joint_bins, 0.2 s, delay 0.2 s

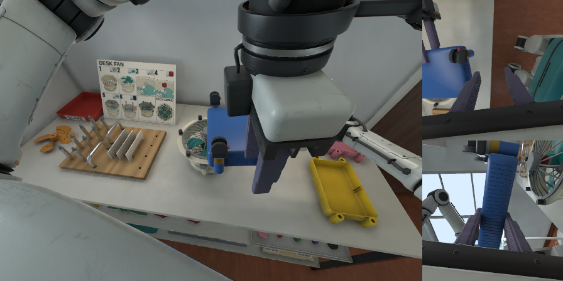R joints 71 17 -88 47 -9 85 -5, 485 48 281, -43 90 0, -15 -7 -99, 44. L joints 111 20 -73 116 -65 98 -144, 297 19 382, 5 -8 -100, -91 -42 -1, 52. Torso joints 371. Base. Head 23 48. Camera 143 31 598, 62 26 -74, 39 -92 0

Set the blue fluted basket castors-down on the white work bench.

137 141 114 147 141 122 175 70 131 116 125 128 124 119 141 103 128 128 128 128 128 128
